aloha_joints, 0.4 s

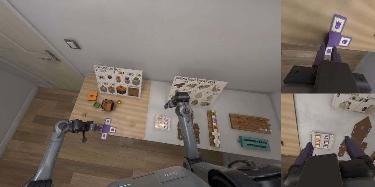R joints -12 -1 7 111 2 -99 -10, 360 -293 202, 0 0 -100, 0 -100 0, 94. L joints 0 39 -15 81 -72 -35 67, 327 334 100, -5 -24 -97, -26 -93 25, 22. Torso joints 762. Base. Camera 215 -11 990, 36 -7 -93, -20 -98 0
[-0.004, 0.679, -0.263, 1.422, -1.265, -0.609, 1.170, 0.23, -0.208, -0.022, 0.130, 1.930, 0.041, -1.721, -0.172, 1.00, 0.762, 0.000, 0.000, 0.000]

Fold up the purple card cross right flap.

[-0.365, 0.639, -0.030, 1.653, -1.018, -0.565, 1.502, 0.23, -0.208, -0.021, 0.129, 1.931, 0.041, -1.722, -0.171, 1.00, 0.762, 0.000, 0.000, 0.000]
